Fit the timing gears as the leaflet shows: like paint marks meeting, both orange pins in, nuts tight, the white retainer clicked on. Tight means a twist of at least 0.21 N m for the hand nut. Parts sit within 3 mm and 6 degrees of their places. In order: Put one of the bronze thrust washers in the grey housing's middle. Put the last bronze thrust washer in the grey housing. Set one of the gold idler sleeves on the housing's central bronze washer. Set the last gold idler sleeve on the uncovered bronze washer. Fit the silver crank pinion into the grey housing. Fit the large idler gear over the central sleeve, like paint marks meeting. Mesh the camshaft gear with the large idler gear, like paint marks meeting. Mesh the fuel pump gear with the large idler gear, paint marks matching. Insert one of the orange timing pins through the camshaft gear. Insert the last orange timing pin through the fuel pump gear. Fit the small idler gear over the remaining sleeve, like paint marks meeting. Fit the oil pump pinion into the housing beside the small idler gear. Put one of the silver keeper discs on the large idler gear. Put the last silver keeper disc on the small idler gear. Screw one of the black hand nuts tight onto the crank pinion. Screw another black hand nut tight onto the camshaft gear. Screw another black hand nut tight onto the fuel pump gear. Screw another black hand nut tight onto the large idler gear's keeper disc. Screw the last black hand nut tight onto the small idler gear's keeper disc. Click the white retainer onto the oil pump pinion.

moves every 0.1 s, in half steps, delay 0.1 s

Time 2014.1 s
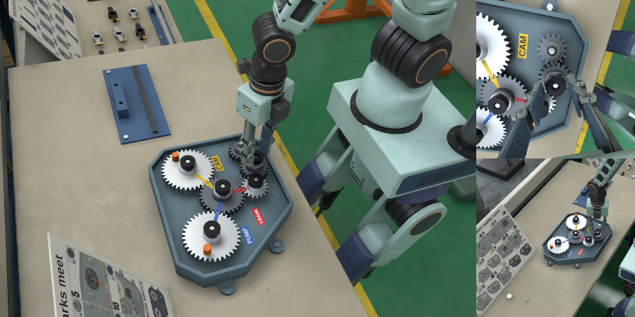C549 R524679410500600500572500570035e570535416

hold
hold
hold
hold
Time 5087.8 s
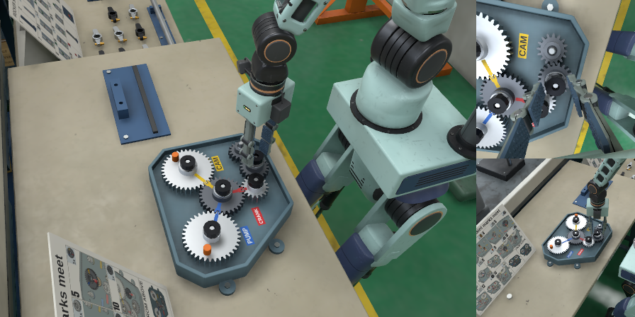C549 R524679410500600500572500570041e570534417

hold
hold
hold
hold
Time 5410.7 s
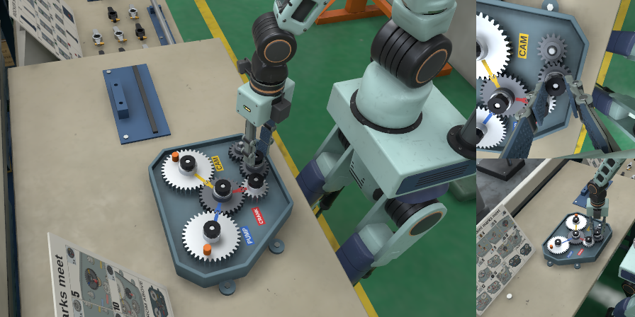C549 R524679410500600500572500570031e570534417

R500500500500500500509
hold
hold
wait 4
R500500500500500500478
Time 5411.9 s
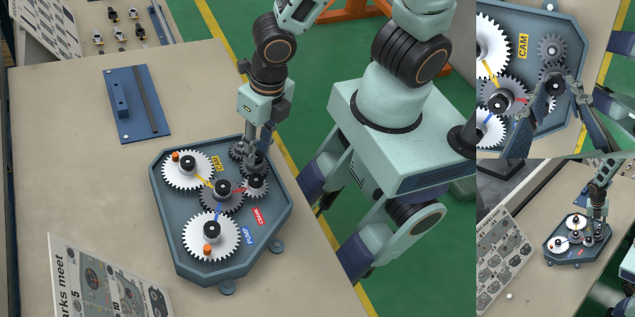C549 R524679410500600500572500570032e570534417

hold
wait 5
R500500500500500500514
R500500500500500500509
hold
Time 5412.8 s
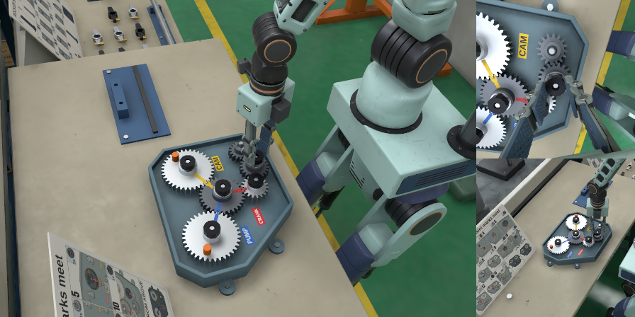C549 R524679410500600500572500570031e570534417

hold
hold
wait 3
R500500500500500500478
hold
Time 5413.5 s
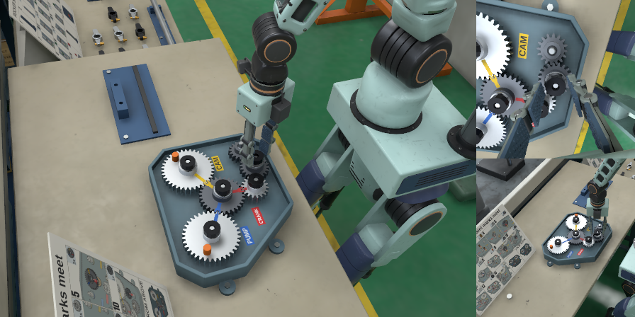C549 R524679410500600500572500570040e570534417

hold
hold
hold
hold
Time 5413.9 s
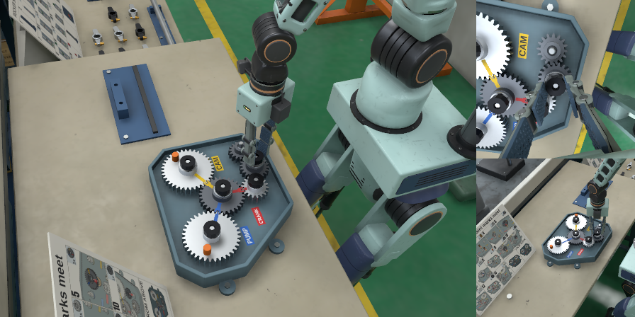C549 R524679410500600500572500570032e570534417

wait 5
R500500500500500500514
R500500500500500500509
hold
hold
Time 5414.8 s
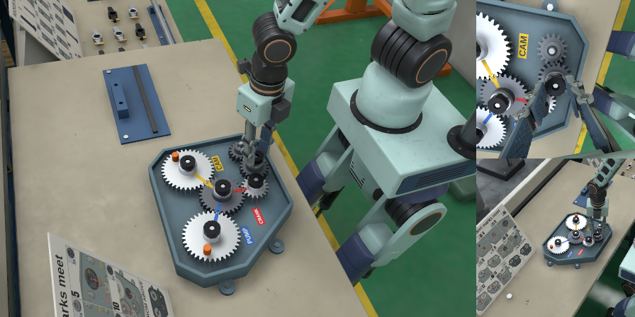C549 R524679410500600500572500570038e570534417

hold
hold
hold
hold
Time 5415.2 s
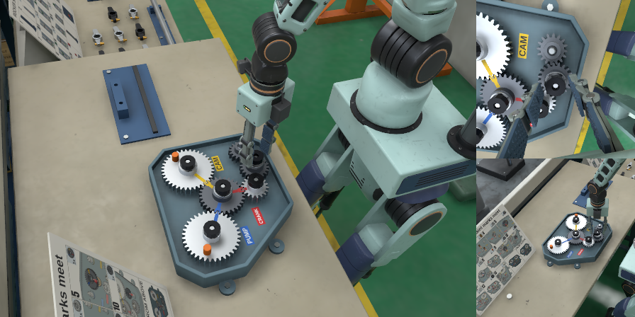C549 R524679410500600500572500570042e570534417

hold
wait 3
R500500500500500500478
hold
hold
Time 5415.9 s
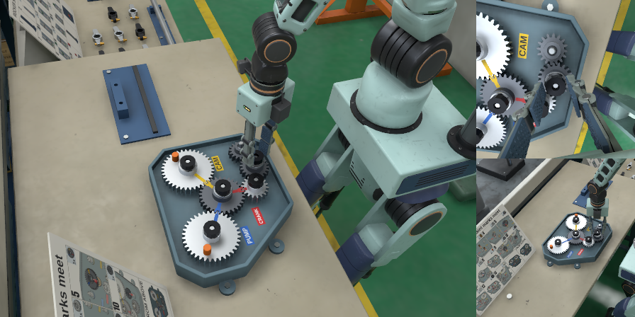C549 R524679410500600500572500570033e570534417

hold
hold
hold
hold
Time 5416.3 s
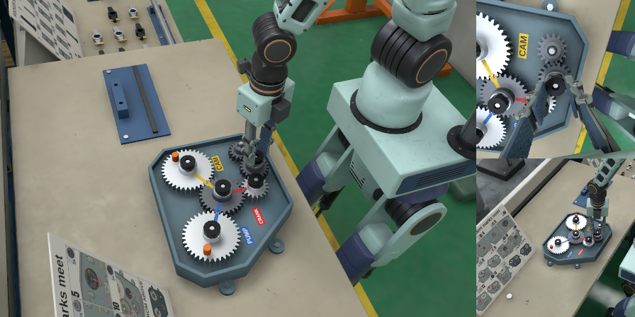C549 R524679410500600500572500570031e570534417

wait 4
R500500500500500500515
R500500500500500500509
hold
hold
hold
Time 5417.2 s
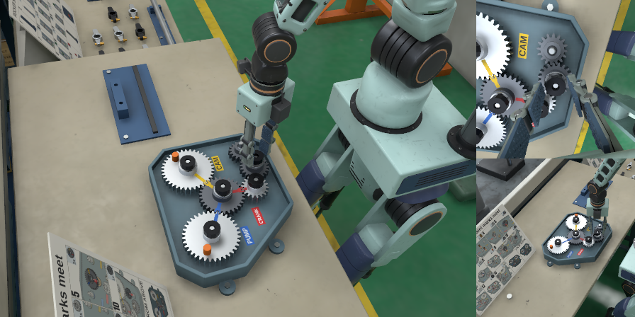C549 R524679410500600500572500570041e570534417

hold
hold
hold
R500500500500500500478
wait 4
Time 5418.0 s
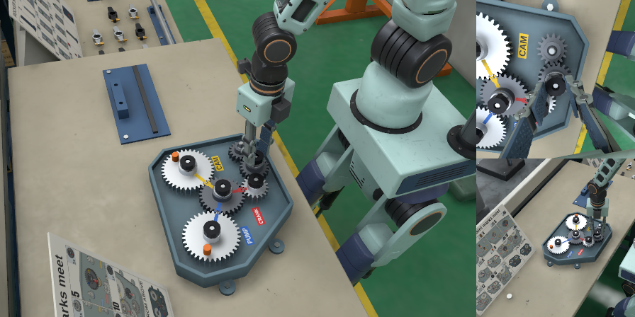C549 R524679410500600500572500570032e570534417

hold
hold
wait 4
R500500500500500500515
R500500500500500500509
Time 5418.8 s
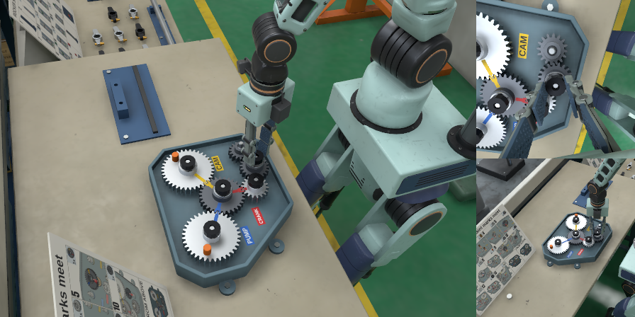C549 R524679410500600500572500570031e570534417

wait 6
R500500500500500500478
hold
hold
hold
hold
hold
